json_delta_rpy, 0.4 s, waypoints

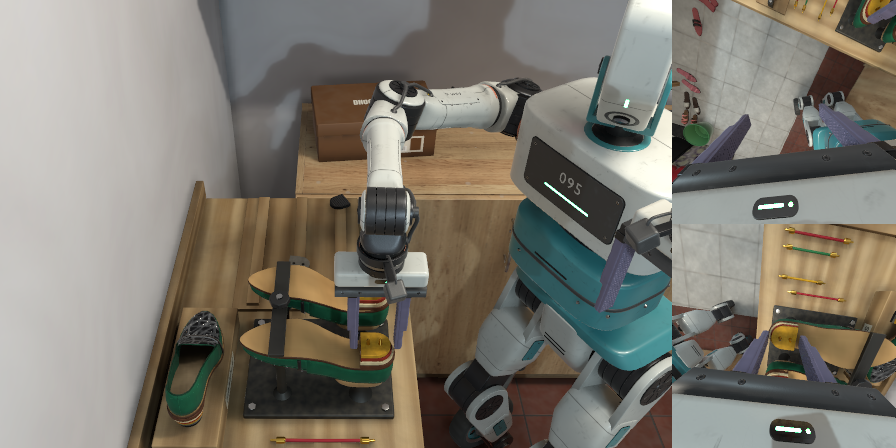R 523 15 1035, 0 0 -100, 87 -49 0, 56. L 323 301 1219, 0 0 -100, 0 -100 0, 128. Camera 908 566 1857, -37 -65 -66, -87 49 0

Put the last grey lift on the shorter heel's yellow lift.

{"right": {"position": {"x": -14.4, "y": -69.8, "z": 36.0}, "rotation": {"roll": 0.0, "pitch": -0.1, "yaw": 0.0}}, "left": {"position": {"x": -0.3, "y": 0.0, "z": 0.1}}}
